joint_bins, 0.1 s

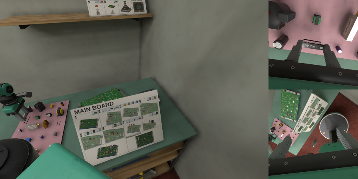R joints 146 5 -95 61 -38 103 -111, 459 76 1499, 8 18 -98, -4 -98 -19, 110. L joints 82 108 -110 73 100 -64 -84, 222 860 840, -1 1 -100, -73 -69 0, 51. Torso joints 641. Base. Camera 128 43 1442, 68 35 -65, 45 -89 0

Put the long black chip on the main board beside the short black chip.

128 128 128 128 128 128 128 255 126 128 134 141 122 125 126 94 128 128 128 128
